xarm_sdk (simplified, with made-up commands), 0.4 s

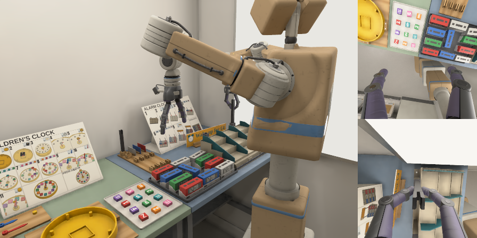R 414 -572 228, -6 -22 -97, -97 26 0, 10, tips 0 -13 145, 0 13 146. L 368 180 339, 0 0 -100, 0 -100 0, 126, tips 0 75 146, 0 -74 147. Base. Camera -137 957 636, 51 -81 -29, -85 -52 -3
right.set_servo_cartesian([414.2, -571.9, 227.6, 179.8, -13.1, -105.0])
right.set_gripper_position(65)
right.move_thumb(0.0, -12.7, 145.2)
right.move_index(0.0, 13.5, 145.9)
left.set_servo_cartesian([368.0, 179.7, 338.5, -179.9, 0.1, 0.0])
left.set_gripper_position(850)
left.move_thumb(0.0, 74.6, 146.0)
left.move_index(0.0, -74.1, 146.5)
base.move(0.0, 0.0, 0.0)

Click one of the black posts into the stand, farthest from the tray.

right.set_servo_cartesian([414.1, -571.8, 219.0, 179.8, -13.1, -105.1])
right.set_gripper_position(0)
right.move_thumb(0.0, 6.3, 135.3)
right.move_index(0.0, -16.9, 130.0)
left.set_servo_cartesian([368.0, 179.4, 338.5, -180.0, 0.1, 0.0])
base.move(0.0, 0.1, 0.0)
